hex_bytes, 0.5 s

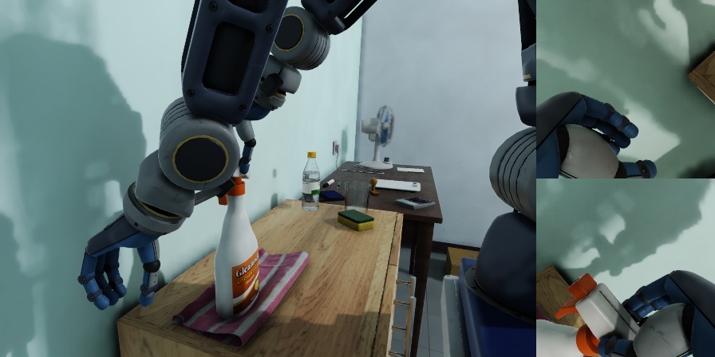R -58 97 522, 0 100 0, -93 0 36, 18, tips 11 22 104, 15 52 105, 3 53 105, -11 53 103. L -165 220 351, 0 100 0, 96 0 -27, 25, tips 12 -20 105, 17 -58 105, 3 -58 105, -11 -58 102. Camera 352, 0 22 98, 100 0 0

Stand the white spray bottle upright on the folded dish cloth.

7FB7FB83B800800800AFD7C75D99017EA9528887F58C28407F089B81E801800800800800800B0F800800800800800800800800800800800800
